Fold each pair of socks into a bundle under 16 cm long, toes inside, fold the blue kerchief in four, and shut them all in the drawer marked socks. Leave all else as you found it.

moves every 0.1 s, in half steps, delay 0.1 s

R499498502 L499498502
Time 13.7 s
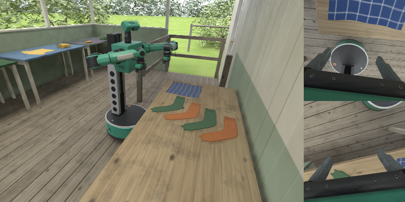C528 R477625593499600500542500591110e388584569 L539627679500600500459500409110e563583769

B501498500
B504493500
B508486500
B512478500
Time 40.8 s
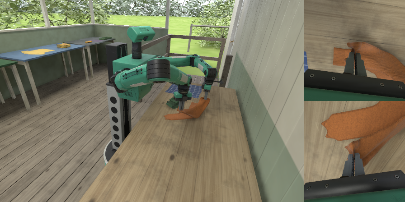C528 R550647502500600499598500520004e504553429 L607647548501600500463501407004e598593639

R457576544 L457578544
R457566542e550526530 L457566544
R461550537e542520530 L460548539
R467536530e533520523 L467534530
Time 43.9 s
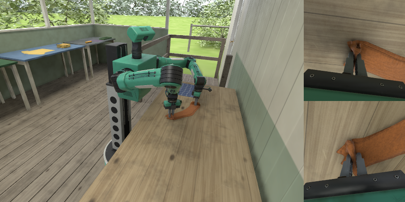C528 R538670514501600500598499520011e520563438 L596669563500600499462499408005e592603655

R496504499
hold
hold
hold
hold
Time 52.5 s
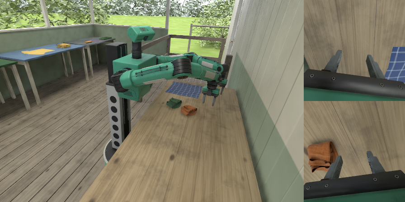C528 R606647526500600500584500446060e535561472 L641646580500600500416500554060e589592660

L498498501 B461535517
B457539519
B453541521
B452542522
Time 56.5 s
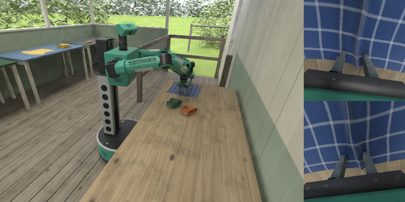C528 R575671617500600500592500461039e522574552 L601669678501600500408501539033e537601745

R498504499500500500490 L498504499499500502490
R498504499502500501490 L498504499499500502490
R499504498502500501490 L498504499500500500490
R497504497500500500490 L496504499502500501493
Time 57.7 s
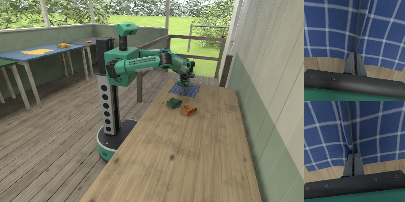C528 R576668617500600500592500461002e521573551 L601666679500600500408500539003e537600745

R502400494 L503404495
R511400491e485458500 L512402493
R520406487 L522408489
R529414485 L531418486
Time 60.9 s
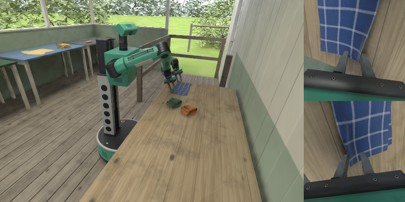C528 R554663626535592485585462464031e517557561 L580661687535592485415538535033e509600772

R486442461518522501500 L494446478498480506532
R489462449528534503500 L498466470498470508500e538488475
R491476450538542506500 L500480471497462510500
R489484447540546507500 L500488471497460512500
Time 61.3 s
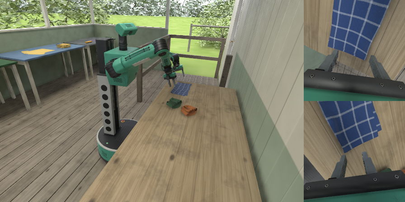C528 R552652617532595494576471442038e512550547 L579651683533594489408535518076e513597769

R488486443540548507500 L498492468497458512500
R487486441540546507500e461516400 L497492466497458510500
R488486439538546506500 L497492464495458509500
R488486437538546506500 L499492465495458511500
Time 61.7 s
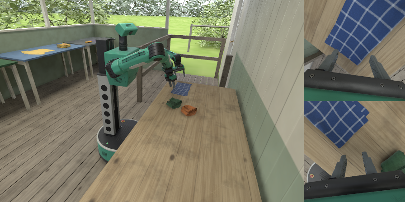C528 R550649604528595513551497414038e504552524 L579649676528596496405527487076e522597762

R488488437540546507500 L499494465497458512500e540492459
R490488437540546507500 L497494464497458510500
R488486439540546507500 L497492466497458510500
R488486439538546506500 L499494466495458511500
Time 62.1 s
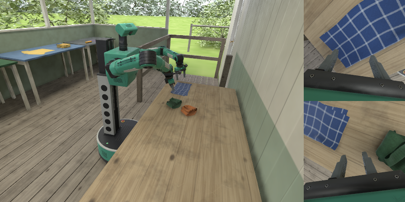C528 R548646590531590530516526405038e491559501 L579648668520598501412518456076e530596754

R490486439538546506500e423536425 L499494465495458511500
R490486439540546507500e421540433 L499494465495458511500
R488486439540546505500e414542435 L499492466495458509500
R488488439538546504500e416546444 L497494466497458510500
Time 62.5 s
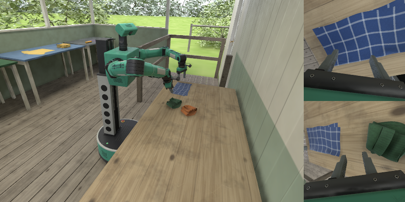C528 R546643577540580543482554418038e474567484 L580647660511599502430509429076e537596746

R490488439538546506500e417544453 L497494466497460512500
R490488439540546507500e414546458 L499494466495460511500
R490488445536542506500e423540469 L500494469495462509500
R492490467522526504500 L499496481498476506500
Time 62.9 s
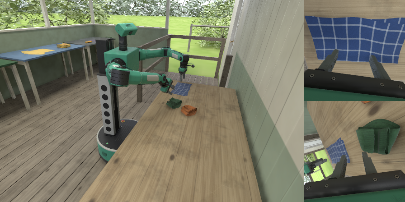C528 R543641563554569549455573448038e454577472 L579646653502600501455502411076e541596738

R497496489 L497498495499492502500
R499498502500502500500
hold
hold
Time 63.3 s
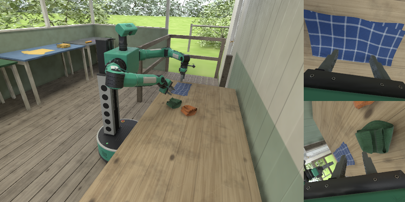C528 R543641560557566549450575457038e447580470 L579646651500600501461500408076e543596736

hold
hold
L499498502
R499498504 L499498504
hold
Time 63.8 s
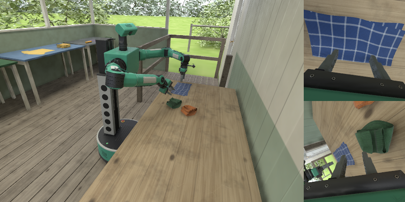C528 R543641560557566549450575457038e447580470 L580646651500600501461500408076e543596736

hold
hold
L498520499
L501544498498498499500
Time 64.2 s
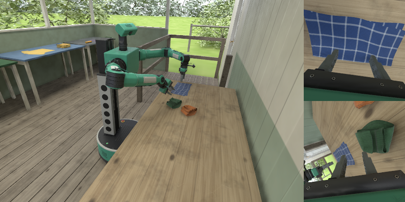C528 R543641560557566549450575457038e448580470 L580646651500600501461500408076e543596736

L503562497
L503568497500498500500e505524491
L501564498500498500500
L500554500
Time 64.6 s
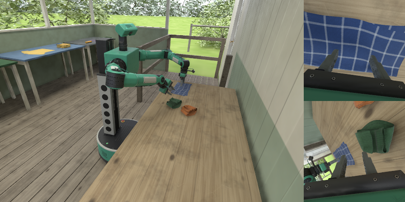C528 R543641560557566549450575457038e447580470 L580661650500600500463500407076e543601736

L498540499
L498528499
L498514499
hold
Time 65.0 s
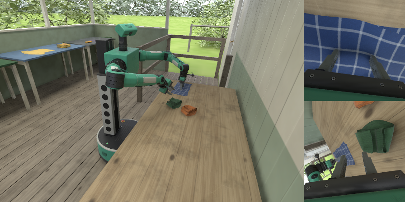C528 R543640560557566549450575457038e447581470 L581669650500600500463500407076e543606735

L498500501
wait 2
L498502501500500500490
L496502501500500500490
L496502501500500500490
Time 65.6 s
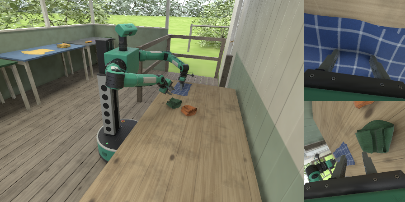C528 R543641560557566549450575457038e447581470 L580669650500600500463500407067e543606735

L498502501500500500490
L498502501500500500490
L498502501500500500490
L498502501500500500490
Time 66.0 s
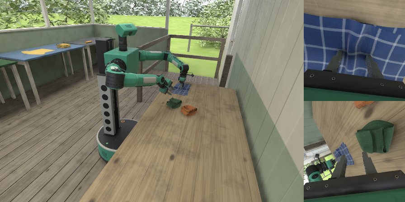C528 R543641560557566549450575457038e447581470 L580669650500600500463500407047e543606735

L498502501500500500490
L498502501500500500490
L499502502500500500490
L499502502500500500490
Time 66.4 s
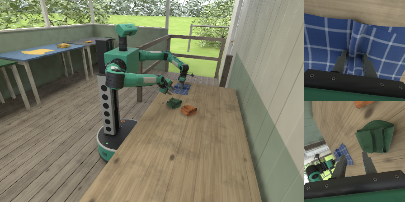C528 R543641560557566549450575457038e447581470 L580669650500600500463500407028e543606735

L498502501500500500490
L498502501500500500490
L499502502500500500491
L498502501500500500491
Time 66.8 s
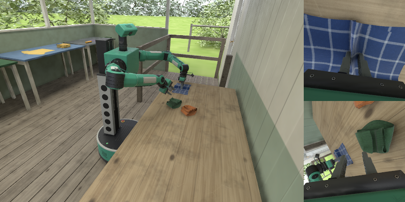C528 R543641560557566549450575457038e447581470 L580669650500600500463500407010e543606735

L498504501500500500495
L498504501500500500495
hold
hold
L499474502
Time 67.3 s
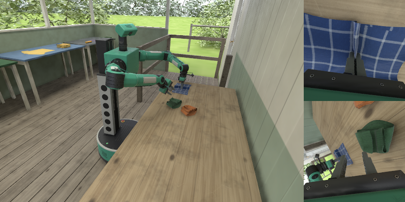C528 R543641560557566549450575457038e447581470 L580669650501600500463500407002e543606735

L499444502
L500418500e502460501
L498404501
L497398503
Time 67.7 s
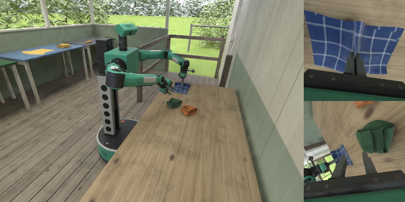C528 R543640560557566549450575457038e447580470 L580656650501600500463500407002e543601736

L495400505
L486404515
L472408526
L457418536e480466530
